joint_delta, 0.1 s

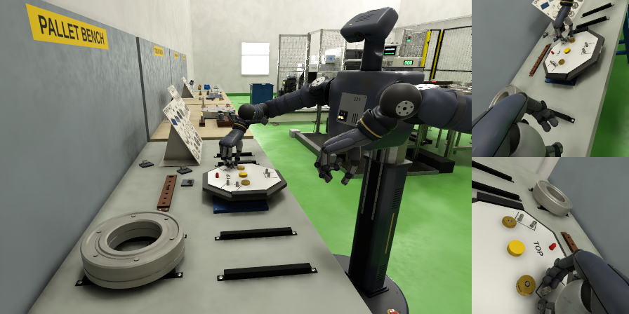R joints 51 53 -56 116 54 -63 29, 529 -165 80, 5 7 -100, 88 48 7, 22, tips 15 29 124, 24 65 126, 6 66 125, -10 41 64, -21 39 58. L joints 74 84 -64 116 108 -66 -25, 442 311 192, 0 0 -100, -57 82 0, 23, tips 15 -28 124, 24 -66 125, 7 -66 125, -10 -40 66, -21 -39 60. Torso joints 689. Base. Camera 910 803 463, -36 -88 -32, -93 38 0

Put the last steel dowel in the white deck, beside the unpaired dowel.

R502500501501502498500501t500500500i500500500m500500500r500500501l500500500 L500500500500500500500501i500500500m500500500r500500499l500500500
